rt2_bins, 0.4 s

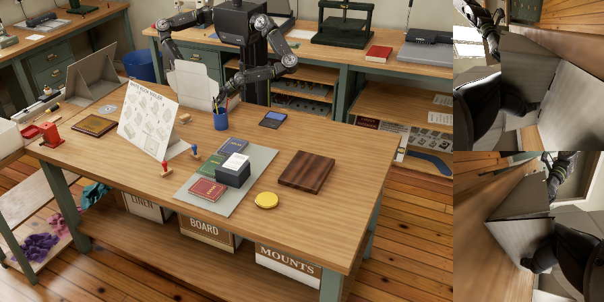R 521 -69 31, 65 11 -75, 2 99 17, 7, tips 10 25 103, 18 44 104, 4 46 106, -10 49 102, -22 50 92. L 499 150 24, 66 2 -75, -10 99 -6, 0, tips 12 -32 104, 18 -42 105, 4 -42 104, -11 -40 102, -23 -41 91. Base. Camera 2040 1519 1155, -62 -53 -58, -61 79 -7

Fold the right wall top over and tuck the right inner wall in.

0 128 127 120 130 127 126 255 129 127 129 128 130 129 128 129 129 128 127 127 128 128 128 128 128 128 128 128 128 255 128 128 128 128 128 128 128 128 128 128 128 128 128 128 128 128 128 128
